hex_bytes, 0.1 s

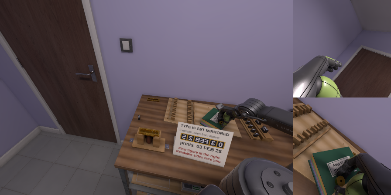R 420 500 449, 0 100 -1, 24 1 97, 19, tips 15 29 124, 24 63 125, 6 64 124, -10 40 66, -22 39 59. L -492 80 -24, 14 -12 98, 92 38 -8, 96, tips 15 12 123, 21 -106 124, 4 -106 125, -13 -107 122, -28 -104 102. Base. Head -33 36. Camera 573, 0 59 81, 100 0 0

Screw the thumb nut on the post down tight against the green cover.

7FD80B7FE8017EDA64FDA80A83F7D57FD7DA7EC8007D67EC8008008008008008008028027FD800800800000800800800800800800800800800800800800800800800800800800800800
